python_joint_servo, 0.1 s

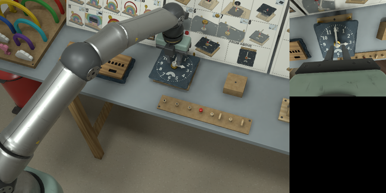R joints 27 57 7 58 -7 65 -18, 665 -275 100, 0 -1 -100, -3 -100 1, 26. Torso joints 513. Camera -97 -570 1150, 47 27 -84, 37 -93 -9
arm.servo_j([0.474, 0.999, 0.131, 1.004, -0.126, 1.143, -0.318])
arm.gripper.move(0.026)
torso.move(0.513)

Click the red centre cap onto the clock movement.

arm.servo_j([0.525, 0.959, 0.133, 1.063, -0.125, 1.125, -0.371])
